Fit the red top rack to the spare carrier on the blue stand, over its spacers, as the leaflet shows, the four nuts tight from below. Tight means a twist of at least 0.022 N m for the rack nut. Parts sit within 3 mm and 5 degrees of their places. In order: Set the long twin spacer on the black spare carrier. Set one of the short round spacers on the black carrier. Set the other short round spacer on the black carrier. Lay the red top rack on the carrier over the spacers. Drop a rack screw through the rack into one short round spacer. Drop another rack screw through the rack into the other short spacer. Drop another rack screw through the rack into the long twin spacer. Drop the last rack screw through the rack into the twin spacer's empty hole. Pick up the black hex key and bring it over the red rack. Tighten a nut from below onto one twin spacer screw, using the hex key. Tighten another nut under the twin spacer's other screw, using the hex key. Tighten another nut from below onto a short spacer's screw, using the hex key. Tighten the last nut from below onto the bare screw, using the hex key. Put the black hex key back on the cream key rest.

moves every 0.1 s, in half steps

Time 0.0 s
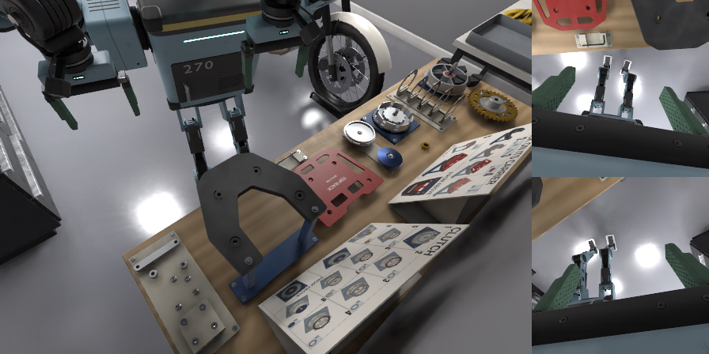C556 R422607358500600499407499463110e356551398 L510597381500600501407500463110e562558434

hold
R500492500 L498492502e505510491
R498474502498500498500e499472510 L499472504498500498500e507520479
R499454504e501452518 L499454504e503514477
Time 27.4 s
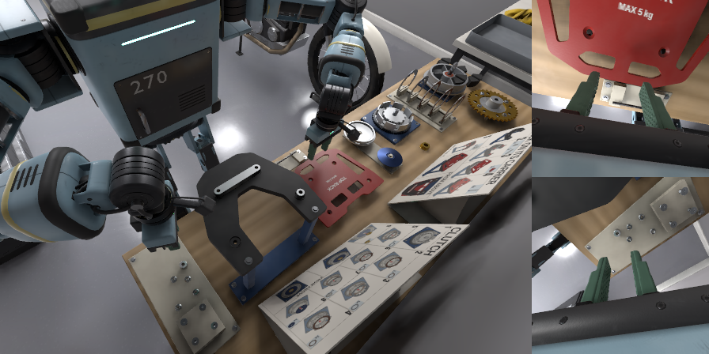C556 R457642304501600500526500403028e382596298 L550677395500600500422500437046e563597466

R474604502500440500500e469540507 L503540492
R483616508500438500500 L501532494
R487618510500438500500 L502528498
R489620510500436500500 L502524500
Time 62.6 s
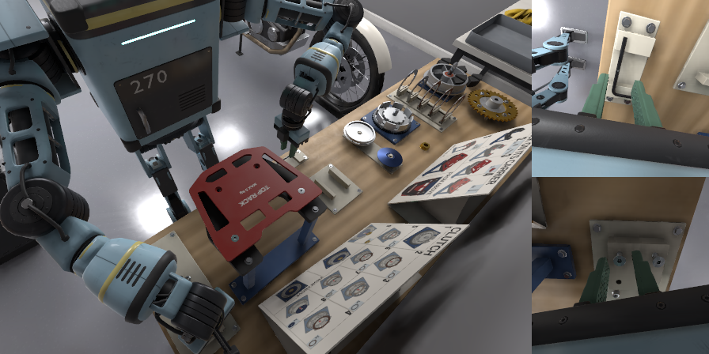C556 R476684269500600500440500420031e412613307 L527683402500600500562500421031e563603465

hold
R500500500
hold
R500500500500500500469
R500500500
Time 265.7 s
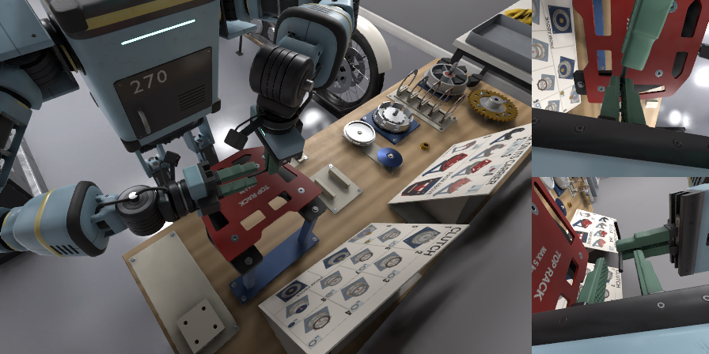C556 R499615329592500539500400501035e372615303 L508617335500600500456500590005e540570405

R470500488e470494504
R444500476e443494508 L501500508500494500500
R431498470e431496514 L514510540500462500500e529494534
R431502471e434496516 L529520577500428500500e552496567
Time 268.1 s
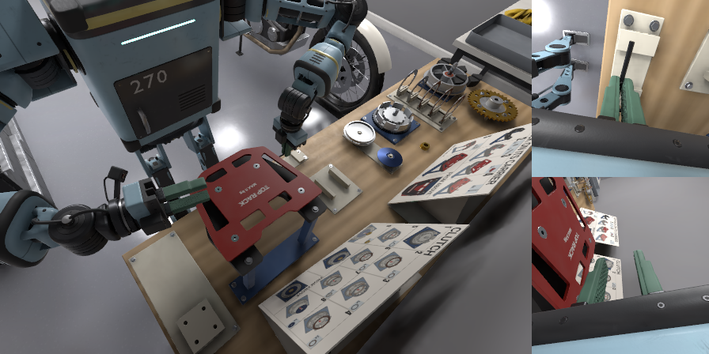C556 R476615320592501539500400501035e350612308 L526686402500600501561501421005e563600461

L498534500
L500530500
L500518500
hold
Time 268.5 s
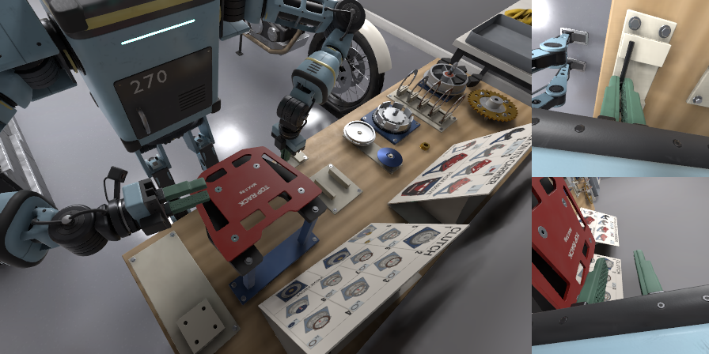C556 R476615320592501539500400501035e350612308 L526693402500600501563500422005e563603460

hold
L500500500500500500525
hold
hold
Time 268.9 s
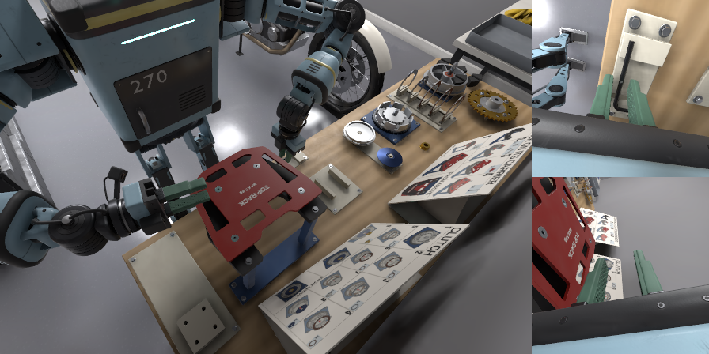C556 R476615320592501539500400501035e350612308 L526693402500600500563500422027e563603460

hold
L500494500
L500466500e503478506
L500438500e504464514
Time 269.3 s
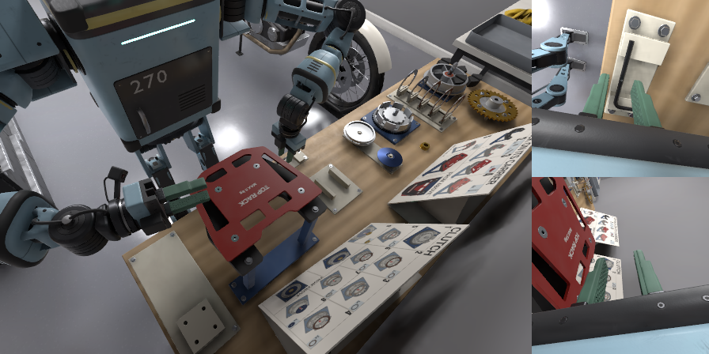C556 R476615320592501539500400501035e350612308 L526689402500600501563500422030e563601460

L500426500e505462518
L500426502e505466518
L500426500e502468516
L500430500e500468514
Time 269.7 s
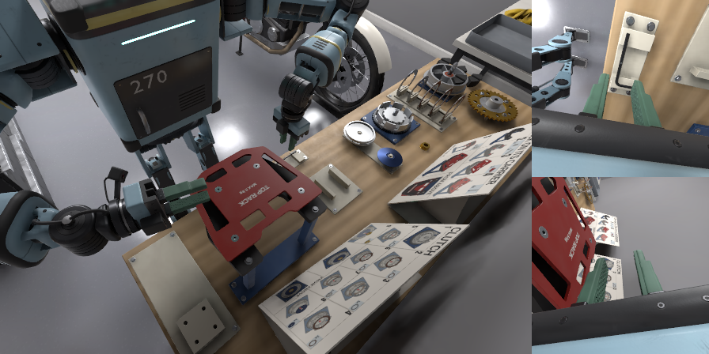C556 R476616320592501539500400500035e350612308 L526673402500600500563500422030e564594464

L500458500
L500488500
hold
hold
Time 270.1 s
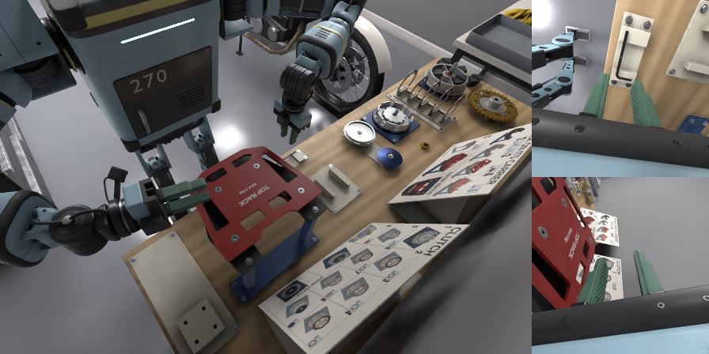C556 R476615320592501539500400500035e350612308 L526667402500600500563500422030e564591465

hold
hold
hold
hold
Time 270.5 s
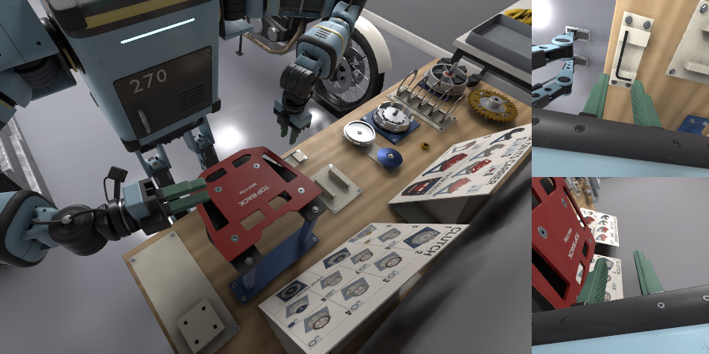C556 R476615320592501539500400501035e350612308 L526667402500600500563500422030e564591465

hold
hold
hold
hold
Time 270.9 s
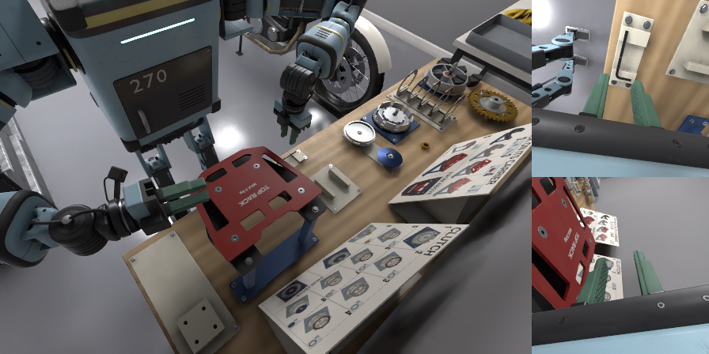C556 R476615320592501539500400501035e350612308 L526667402500600501563500422030e564591465

done
